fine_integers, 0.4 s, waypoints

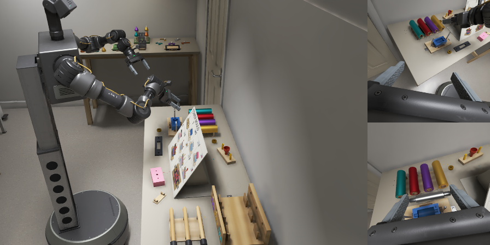R 650 -113 1054, 73 -25 -64, -31 -95 1, 95. L 528 250 1147, 39 -61 -69, -84 -54 0, 110. Base. Camera 70 -1699 1968, 31 79 -53, 93 -36 0
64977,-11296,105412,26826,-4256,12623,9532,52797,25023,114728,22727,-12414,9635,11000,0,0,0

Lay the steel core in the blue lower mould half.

64454,-7182,96762,27169,-3702,12626,8535,52785,25036,114729,22720,-12413,9632,11000,5,-1,0
